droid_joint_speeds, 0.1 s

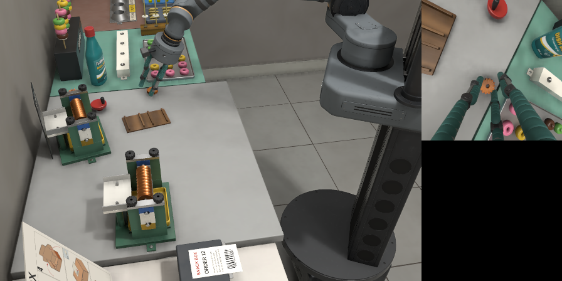R joints 60 -73 72 56 -9 30 85, 738 8 22, 42 9 -90, 88 19 43, 42. Torso joints 709. Base. Camera 139 1141 821, 24 -73 -64, -95 -31 0

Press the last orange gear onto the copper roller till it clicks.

[-0.01, 0.00, -0.01, 0.00, -0.01, 0.02, 0.00, 0.73, 0.001, 0.000, 0.000, 0.00]
